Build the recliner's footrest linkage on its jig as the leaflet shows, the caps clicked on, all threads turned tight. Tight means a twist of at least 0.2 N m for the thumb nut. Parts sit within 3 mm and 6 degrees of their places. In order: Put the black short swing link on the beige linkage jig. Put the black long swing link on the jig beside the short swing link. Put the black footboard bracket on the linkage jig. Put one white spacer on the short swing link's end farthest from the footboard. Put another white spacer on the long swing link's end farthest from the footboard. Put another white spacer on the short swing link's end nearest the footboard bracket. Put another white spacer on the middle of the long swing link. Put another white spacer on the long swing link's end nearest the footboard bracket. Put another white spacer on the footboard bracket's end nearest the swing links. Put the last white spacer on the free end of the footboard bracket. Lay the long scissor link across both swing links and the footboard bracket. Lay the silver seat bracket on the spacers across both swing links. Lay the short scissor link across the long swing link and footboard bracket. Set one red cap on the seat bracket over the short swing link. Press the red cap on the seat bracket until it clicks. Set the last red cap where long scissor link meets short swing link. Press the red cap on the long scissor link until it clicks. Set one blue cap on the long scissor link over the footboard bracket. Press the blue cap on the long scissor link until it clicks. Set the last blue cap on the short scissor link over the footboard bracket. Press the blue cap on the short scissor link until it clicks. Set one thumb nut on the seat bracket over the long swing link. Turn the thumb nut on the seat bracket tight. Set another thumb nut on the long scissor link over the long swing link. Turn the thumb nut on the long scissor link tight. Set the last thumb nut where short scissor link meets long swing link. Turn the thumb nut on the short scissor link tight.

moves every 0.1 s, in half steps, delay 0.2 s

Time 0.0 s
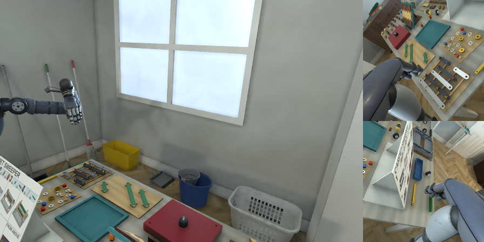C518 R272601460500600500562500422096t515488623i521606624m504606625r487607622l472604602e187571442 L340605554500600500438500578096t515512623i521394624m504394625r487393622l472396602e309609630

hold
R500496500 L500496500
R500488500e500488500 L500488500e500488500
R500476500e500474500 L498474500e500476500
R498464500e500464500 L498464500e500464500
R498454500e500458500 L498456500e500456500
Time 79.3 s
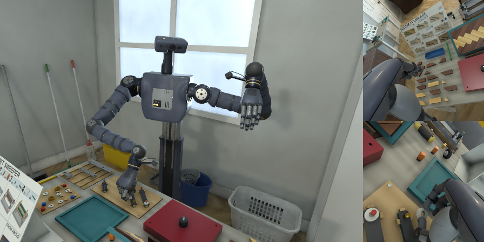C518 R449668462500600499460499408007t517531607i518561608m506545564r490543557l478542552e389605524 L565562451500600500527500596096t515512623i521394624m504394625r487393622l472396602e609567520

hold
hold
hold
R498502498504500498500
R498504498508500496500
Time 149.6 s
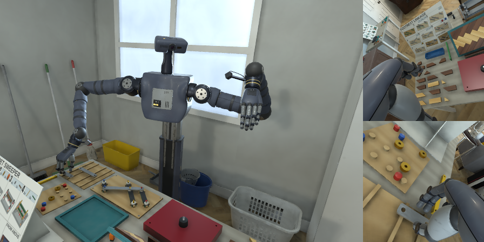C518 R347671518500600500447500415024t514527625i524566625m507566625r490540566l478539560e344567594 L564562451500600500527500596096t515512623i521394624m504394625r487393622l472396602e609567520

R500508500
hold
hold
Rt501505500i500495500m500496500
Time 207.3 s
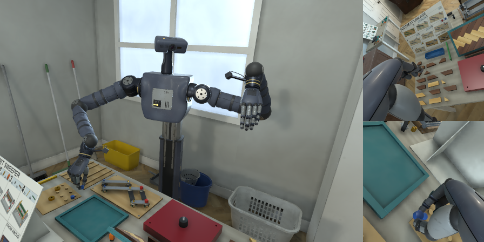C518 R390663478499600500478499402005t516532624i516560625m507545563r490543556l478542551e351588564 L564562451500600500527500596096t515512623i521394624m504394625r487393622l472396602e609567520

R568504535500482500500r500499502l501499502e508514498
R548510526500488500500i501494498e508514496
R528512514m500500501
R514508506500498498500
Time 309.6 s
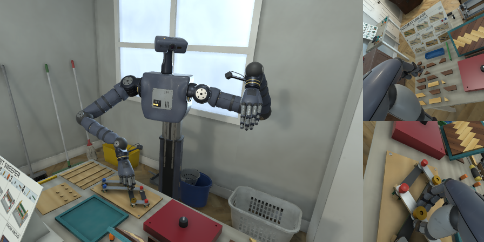C518 R441668488500600499548499412021t515531624i524568625m506565625r490540566l479539559e362600551 L564562451500600500527500596096t515512623i521394624m504394625r487393622l472396602e609567520

Rr500500497
R502500502500508500500t504527489i499485495m500487494r500500497l501501498
R504500504500522500500t505527489i498484495m500487494l501500498
R506500504502532500500t506529487i497482494m500488494r500500497l500500498
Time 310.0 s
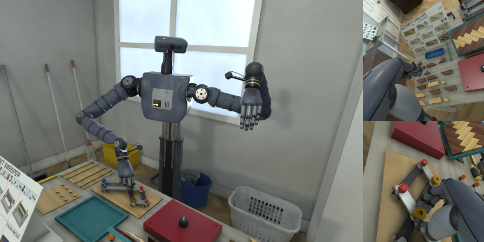C518 R440669488500600499546499411015t513534623i524566625m506561624r490540562l479540556e362600551 L564562451500600500527500596096t515512623i521394624m504394625r487393622l472396602e609567520

R506500504502536500500t507531486i496482494m500487494l500500498
R504500504500538500500t509531486r500501497l500500498
R504500504500538500500t511530486m499486494l500501498
R504500504500540500500
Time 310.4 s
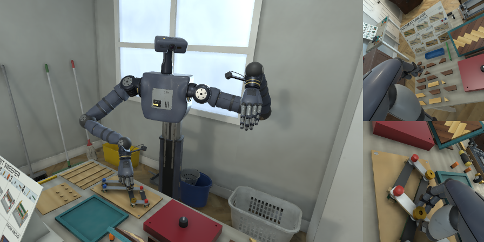C518 R441669488500600499522499402014t509535623i524565625m506562624r490540559l479540553e367607554 L564562451500600500527500596096t515512623i521394624m504394625r487393622l472396602e609567520

R504500502500544500500t515530486m499484493r500501498l500501499e534532498
R502500502502538500500
R504500504502520500500t518529486i497482493m500484492r500501499l500501499
hold
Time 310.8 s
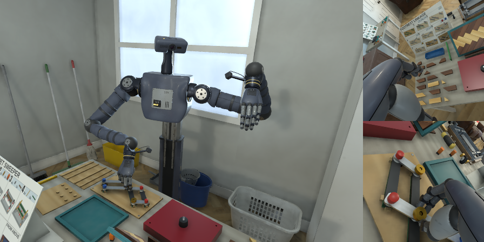C518 R441669488500600499493499400013t506536622i523565625m506563625r490541557l478541552e373613555 L564562451500600500527500596096t515512623i521394624m504394625r487393622l472396602e609567520

R506500504t519529486m499483491r500502499 L502500502
hold
R508500504502508500500t520529486
R508500504502518498500
R510500504500526498500t521530485m497482491
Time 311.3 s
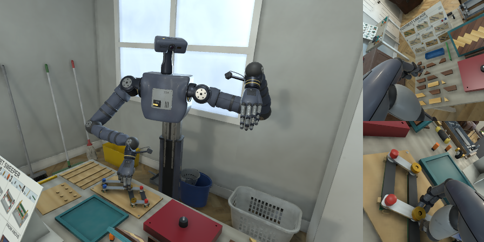C518 R440669488500600499490499400012t508536622i523564625m508563625r490543556l478542551e374614555 L564562451500600500527500596096t515512623i521394624m504394625r487393622l472396602e609567520

R510500504500530500500
R510500504502524500500t511529487i498485495m497484492
hold
hold
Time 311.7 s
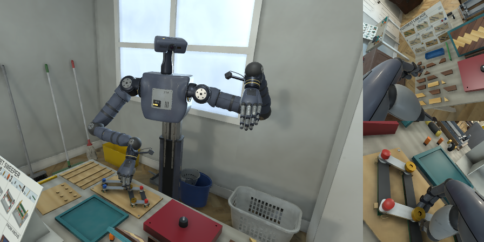C518 R441669488500600499472499404012t505537622i523563624m508565625r490543556l478542551e378618555 L564562451500600500527500596096t515512623i521394624m504394625r487393622l472396602e609567520

hold
hold
Rt515518492i498488496m498485493r499500501
Rt511504499i499496498m498493496r499500503l501499503
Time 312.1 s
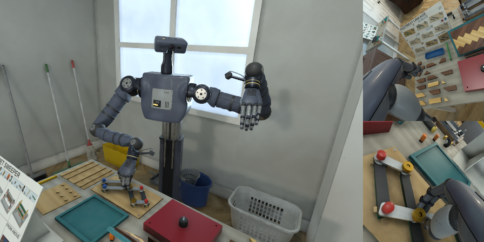C518 R441669488500600499470499404006t502542620i523562624m508564625r490543556l478542551e379618555 L564562451500600500527500596096t515512623i521394624m504394625r487393622l472396602e609567520

Rt511488503i500505500m499503499r500498507l501498507
Rt510482505i500508501m499506500r500497508l500498505
Rt513480505i500508502m499506501r500498506
Rt511486503i500505501m499505501r500499503l500500502
